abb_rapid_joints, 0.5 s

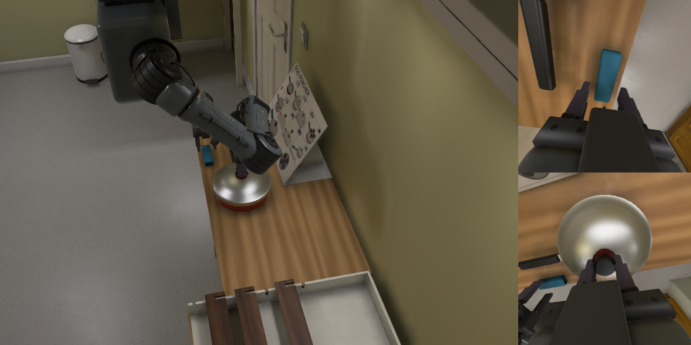R joints 47 19 -94 100 -78 -43 170, 273 -42 126, 0 0 -100, -5 -100 0, 36. L joints -32 24 -21 111 -24 -71 -37, 175 195 49, 0 0 -100, -100 1 0, 53. Torso joints 778. Base. Camera 65 -1380 1428, 14 70 -70, 98 -21 -1
T_ROB_R: MoveAbsJ [47.3,19.2,-93.6,100.3,-78.0,-42.8,170.4], vmax, fine, tool0;
T_ROB_R: g_MoveTo 36.4;
T_ROB_L: MoveAbsJ [-32.1,23.8,-20.7,110.7,-23.8,-70.7,-37.4], vmax, fine, tool0;
T_ROB_L: g_MoveTo 53.4;
Set_torso [778.0];
Set_base [0.0,0.0,0.0];

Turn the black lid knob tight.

T_ROB_R: MoveAbsJ [44.2,19.6,-90.3,99.4,-79.1,-45.1,172.5], vmax, fine, tool0;
T_ROB_R: g_MoveTo 53.2;
Set_base [-0.1,-0.2,0.0];
